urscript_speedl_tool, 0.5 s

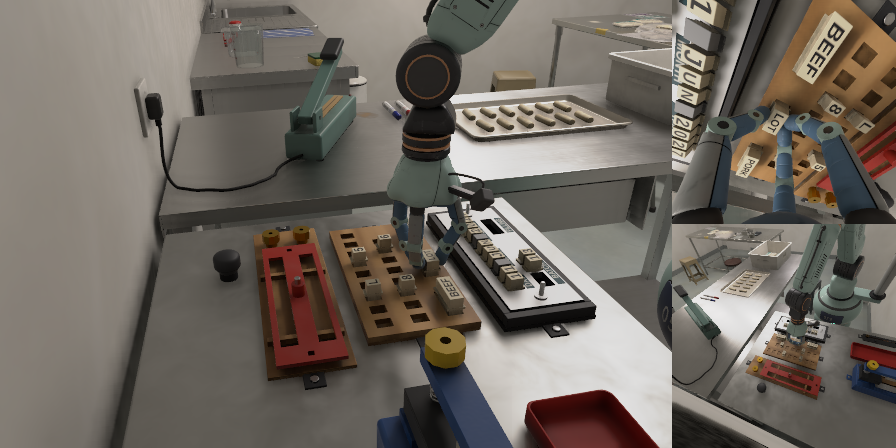R 104 389 646, 0 100 0, -98 0 -18, 13, tips 0 -27 150, 7 5 146, -7 5 146. Base. Camera 420, -2 46 89, 100 3 0

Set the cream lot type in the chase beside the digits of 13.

speedl(in_tool([0.002, 0.000, -0.051, 0.00, 0.00, 0.00]), a=5)
rq_move(255)
set_thumb([0.000, 0.000, 0.000])
set_index([0.000, 0.000, 0.000])
set_middle([0.000, 0.000, 0.000])
set_base([0.000, 0.000, 0.000])
